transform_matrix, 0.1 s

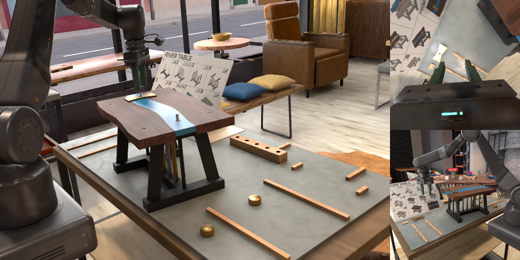R 571 336 220, 0 -1 -100, -79 -61 1, 46. Base. Camera -71 -845 532, 55 76 -35, 79 -61 -8
matrix: 0.612 -0.790 -0.004 0.571 -0.790 -0.612 -0.006 0.336 0.002 0.007 -1.000 0.220; gripper: 0.046
base: 0.000 0.000 0.000

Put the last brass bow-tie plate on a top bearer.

matrix: 0.436 -0.900 0.000 0.590 -0.900 -0.436 -0.001 0.369 0.001 0.001 -1.000 0.186
